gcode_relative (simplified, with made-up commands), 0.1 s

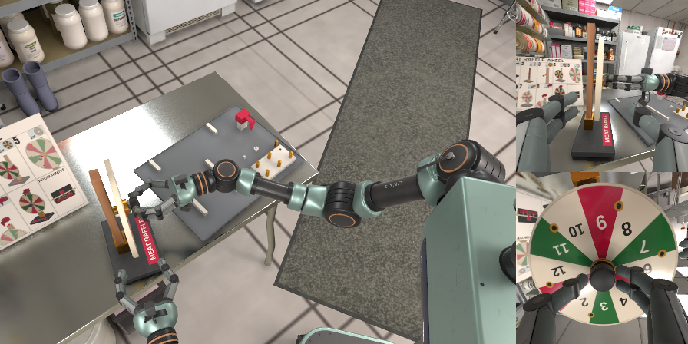R 773 -149 213, 82 57 0, -57 81 14, 38, tips 0 -28 145, 12 27 146, -12 27 146. L 695 16 216, 57 -82 -4, -82 -57 0, 69, tips 0 44 146, 12 -42 147, -12 -42 147. Base. Camera 438 333 1127, 6 -58 -81, -98 -20 8

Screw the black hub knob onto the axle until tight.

T1 G91 G1 X0.0 Y0.0 Z0.0 A1.5 B1.0 C0.0 S30.9
T1 M100 (thumb) 0.0 1.0 1.0
T1 M100 (index) 0.0 -1.0 1.0
T1 M100 (middle) 0.0 -1.0 1.0
T2 G91 G1 X0.0 Y0.0 Z0.0 A0.0 B0.0 C0.0 S69.2
